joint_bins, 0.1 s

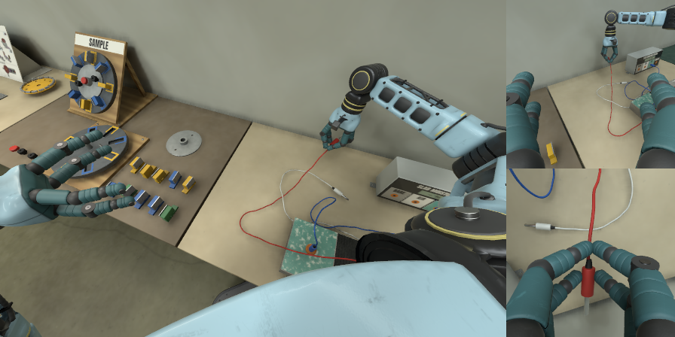R joints 42 74 -40 92 87 -94 -15, 442 -427 185, -5 13 -99, 89 46 1, 0, tips 19 -4 130, 19 8 131, -19 11 131, -19 -17 131. L joints 4 21 22 139 -80 86 -124, 375 142 401, 30 -94 -15, -95 -30 -4, 112, tips 19 66 131, 19 -66 131, -19 -66 131, -19 66 131. Torso joints 780. Base. Camera 124 -23 650, 55 -20 -81, -34 -94 0

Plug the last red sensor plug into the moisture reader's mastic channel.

127 129 128 129 129 129 128 0 128 128 128 128 128 128 128 128 128 128 128 128 128 128 128 129 128 128 128 255 128 128 128 128 128 128 128 128 128 128 128 128 128 119 119 121
